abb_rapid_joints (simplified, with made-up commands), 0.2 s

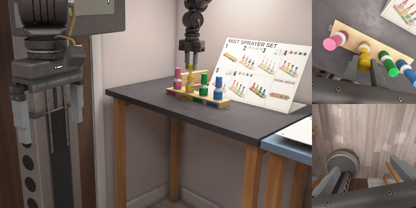R joints -48 125 23 114 -54 9 139, 432 -462 231, 0 0 -100, 0 -100 0, 110. L joints 96 26 114 126 65 -11 -151, 219 560 150, 0 0 -100, 100 -4 0, 26. Torso joints 880. Base. Camera 880 -860 447, -49 82 -29, 86 51 1
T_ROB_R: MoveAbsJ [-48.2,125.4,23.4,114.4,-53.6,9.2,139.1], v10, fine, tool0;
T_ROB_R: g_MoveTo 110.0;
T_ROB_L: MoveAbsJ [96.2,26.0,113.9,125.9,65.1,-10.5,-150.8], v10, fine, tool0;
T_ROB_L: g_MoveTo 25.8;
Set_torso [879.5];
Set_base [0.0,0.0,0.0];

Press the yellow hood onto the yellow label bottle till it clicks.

T_ROB_R: MoveAbsJ [-48.2,125.5,23.5,114.3,-53.6,9.2,139.1], v10, fine, tool0;
T_ROB_L: MoveAbsJ [96.1,26.0,114.0,125.8,65.1,-10.6,-150.7], v10, fine, tool0;
T_ROB_L: g_MoveTo 0.0;
Set_base [-0.2,0.0,0.0];
